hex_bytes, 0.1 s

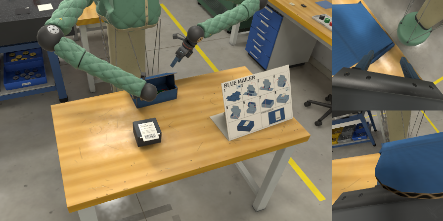R -115 1074 1298, -32 58 75, 91 -4 42, 2. L 94 994 1462, -44 90 5, 46 17 87, 74. Base. Camera 1177, 3 68 73, 100 -4 0

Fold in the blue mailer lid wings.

800800800800800800FF48B77B18D487A79079D4BC800800800
